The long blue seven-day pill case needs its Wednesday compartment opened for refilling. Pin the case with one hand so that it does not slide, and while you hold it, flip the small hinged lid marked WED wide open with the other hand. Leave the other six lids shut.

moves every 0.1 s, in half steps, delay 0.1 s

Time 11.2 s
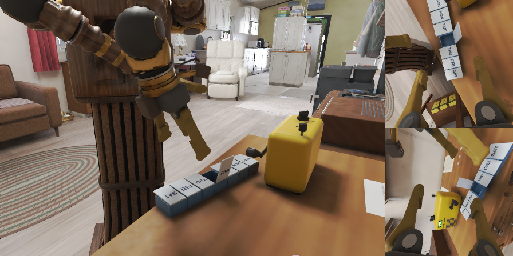C519 R502538388562534430477594525100e413478398 L495548364528593525567500425099e486457419

hold
hold
hold
hold
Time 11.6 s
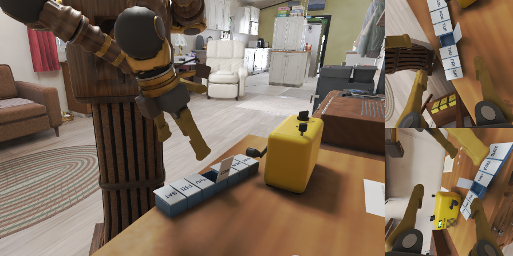C519 R502538388562534430477594525100e413478398 L495548364528593525567500425099e486457419

hold
hold
hold
hold
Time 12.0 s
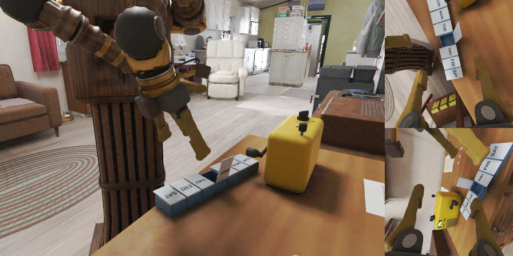C519 R502538388562534430477594525100e413478398 L495548364528593525567500425099e486457419

done
